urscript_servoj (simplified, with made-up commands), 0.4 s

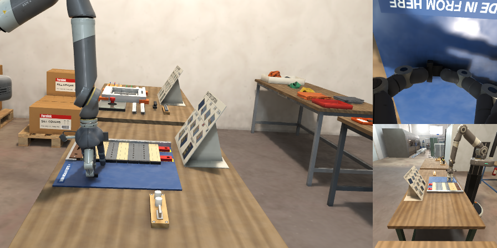R joints 62 47 -7 128 80 3 -172, 195 -387 11, 0 -10 -100, 92 39 -4, 19, tips 0 -23 157, 30 118 161, 0 19 160, -30 114 166. Torso joints 908. Base. Camera -1004 -1051 541, 94 26 -23, 28 -96 9
servoj([1.0866, 0.8215, -0.1259, 2.2298, 1.3992, 0.0586, -3.0022])
rq_move(224)
set_thumb([0.000, -0.023, 0.157])
set_index([0.030, 0.118, 0.161])
set_middle([0.000, 0.019, 0.160])
set_ring([-0.030, 0.114, 0.166])
set_torso([0.908])
set_base([0.000, 0.000, 0.0000])

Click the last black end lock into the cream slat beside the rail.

servoj([1.0736, 0.8238, -0.1282, 2.2278, 1.3950, 0.0401, -2.9785])
rq_move(208)
set_thumb([0.000, -0.028, 0.157])
set_index([0.030, 0.117, 0.163])
set_middle([0.000, 0.023, 0.160])
set_ring([-0.030, 0.113, 0.166])
set_base([0.000, 0.000, 0.0001])
